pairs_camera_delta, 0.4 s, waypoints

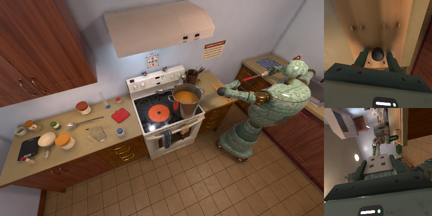R 1282 -429 1587, -94 29 -19, 4 62 79, 63. L 843 -145 1624, 4 62 78, 100 -8 2, 52. Base. Camera 1234, -3 -62 -79

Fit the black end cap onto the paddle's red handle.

R: position x=+0 y=+0 z=-1 rotation rx=-0.2 ry=-0.5 rz=+0.4 grip=-10 | L: position x=+0 y=+2 z=+1 rotation rx=+0.0 ry=-0.3 rz=-0.4 grip=-40 | base forward=+0 left=+0 turn_left=+0.0
